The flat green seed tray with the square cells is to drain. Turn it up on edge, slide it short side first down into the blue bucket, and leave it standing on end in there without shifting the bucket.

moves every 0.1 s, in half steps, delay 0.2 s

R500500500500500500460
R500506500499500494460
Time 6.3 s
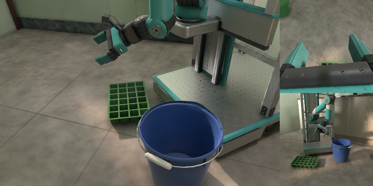C536 R454591445409541502484460590094e512505429

R500518500497500488460
R498530499495502481465
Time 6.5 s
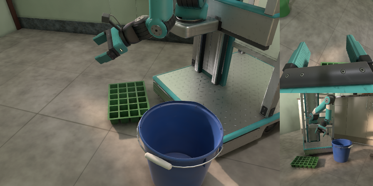C536 R454591445409542502484460590062e511504430

R498540499492502474500
R501548498490502467500
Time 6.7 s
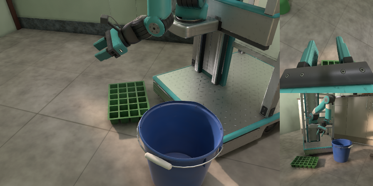C536 R454594445412548502482463591027e510502432

R501554498488502466500
R502558497488502463500
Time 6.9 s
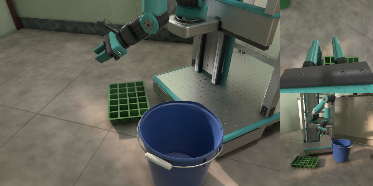C536 R454599445418558501479468592027e507500437

R502558497488502463500
R503560500488502463500
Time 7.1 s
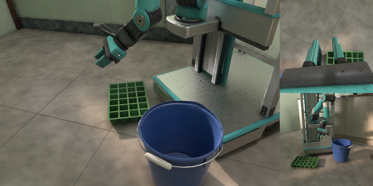C536 R454605445426567499476475594027e504498441

R506560502487502465500
R508560503484504465500
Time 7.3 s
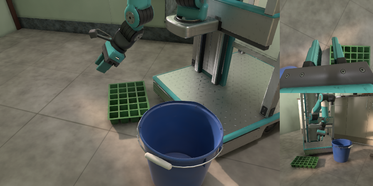C536 R454612445435576496474483595027e499498446

R508562503482504464500
R509568504483504467500
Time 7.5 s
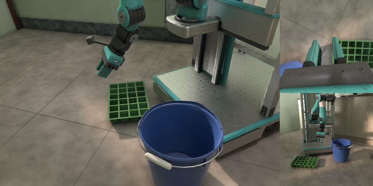C536 R455618445445583492474492596027e494500450

R511578506481508468500
R512586511484512475500
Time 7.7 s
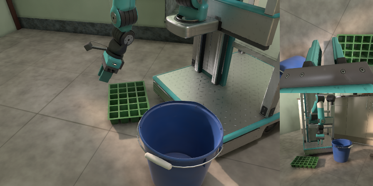C536 R456625445455589487475501597027e487504454

R511596521491514486500
R507600533499512494500
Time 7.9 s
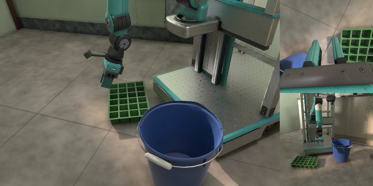C536 R457634446463592483479509597027e481511457

R500598543504506498500
R499594542513504492500
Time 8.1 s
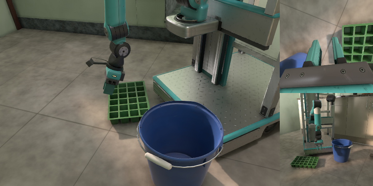C536 R458645449465592484484511598027e475521457

R501586528522504484500
R502580517529504479500
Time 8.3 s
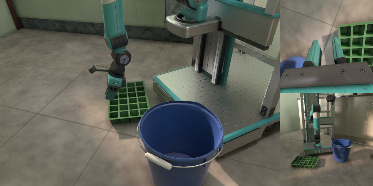C536 R457655454467594488486507599027e471530458

R502566511530504480500
R500558507532506481500
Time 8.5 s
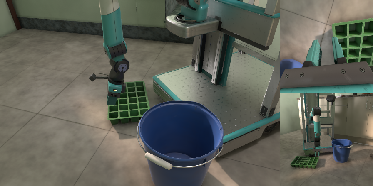C536 R458664456474597498487499599027e471538455

R499554504533506483500
R499544502530506483500
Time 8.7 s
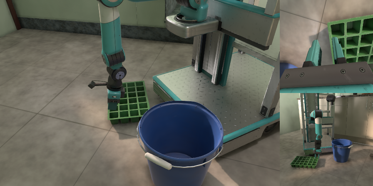C536 R458670457481598509489488599027e472544451

R500538500526506485500
R501534498522506487500
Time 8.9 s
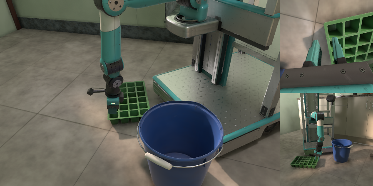C536 R458675457488597520490478597027e473549447

R503526500517504490500
R501514498510502493500
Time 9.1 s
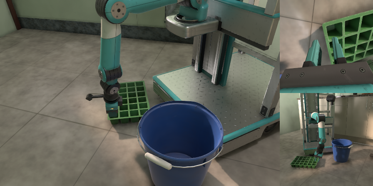C536 R458679457494596529491471595027e474555445

R501506498
hold
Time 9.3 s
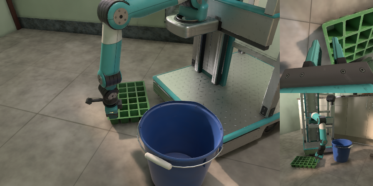C536 R458681457497594533491467594027e475558444

hold
R498514506
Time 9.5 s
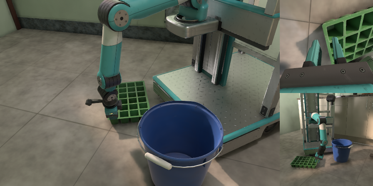C536 R458681457497594533491467594027e475558444

R497528510
R498538513
R496538512
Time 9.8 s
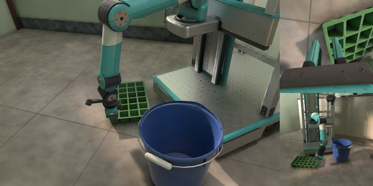C536 R458683458497594533491467594027e475561445

R499536514
R500532513
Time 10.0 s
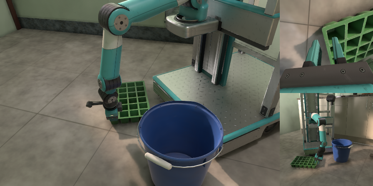C536 R457687459497594533491467594027e475565446

R501528508
R501524508
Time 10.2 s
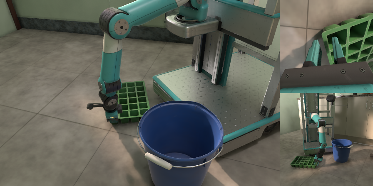C536 R457691460497594533491467594027e475568447

R499512504
R500504503
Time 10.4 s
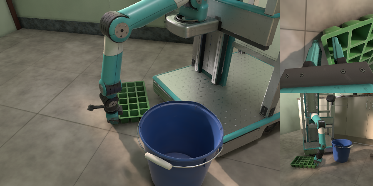C536 R457694461497594533491467594027e475571447

hold
R500500500500500500495
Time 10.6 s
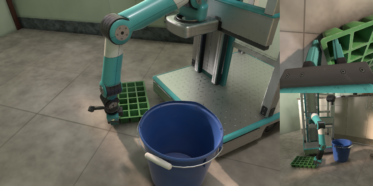C536 R457695462497594533491467594027e475572448

hold
hold
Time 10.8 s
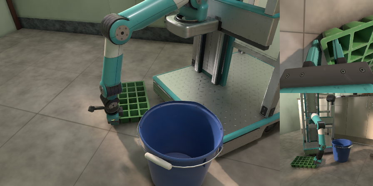C536 R458695462497594533491467594026e475572448

R500500500500500500495
hold
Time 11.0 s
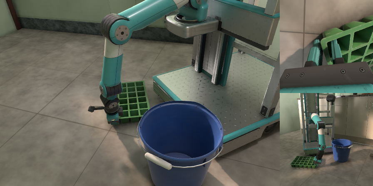C536 R458695462497594533491467594022e475572448

R500500500500500500495
hold
